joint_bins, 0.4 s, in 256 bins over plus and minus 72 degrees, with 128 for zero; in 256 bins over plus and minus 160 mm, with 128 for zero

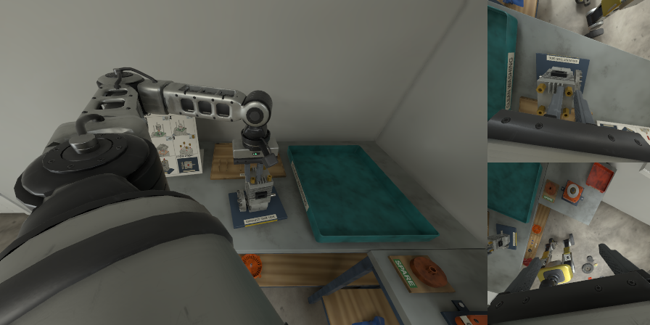R joints 158 39 -120 93 -40 106 -133, 346 -208 541, 0 0 -100, 0 -100 0, 110. L joints 85 83 -89 131 87 -87 -74, 312 313 205, 0 0 -100, -85 53 0, 21. Torso joints 480. Base. Head 53 42. Camera 90 67 559, 45 59 -67, 80 -60 0

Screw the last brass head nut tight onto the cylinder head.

128 129 128 130 128 127 128 255 127 128 128 128 127 129 212 49 131 128 128 128 128 128
